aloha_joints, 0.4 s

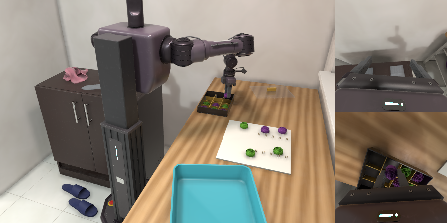R joints 91 43 -109 78 -71 4 -4, 547 -283 79, 0 0 -100, -77 -64 0, 33. L joints 11 -1 7 119 39 -79 -50, 571 345 233, 73 18 -66, 8 -98 -18, 110. Torso joints 737. Base. Camera -956 -776 809, 75 46 -48, 51 -86 -2
[0.197, -0.023, 0.122, 2.084, 0.686, -1.378, -0.870, 1.00, 1.581, 0.745, -1.911, 1.359, -1.241, 0.072, -0.068, 0.30, 0.737, 0.000, 0.000, 0.000]

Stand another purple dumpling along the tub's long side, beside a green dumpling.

[0.197, -0.023, 0.122, 2.084, 0.686, -1.378, -0.870, 1.00, 1.525, 0.725, -1.920, 1.323, -1.189, 0.052, -0.079, 0.28, 0.737, 0.000, 0.000, 0.000]
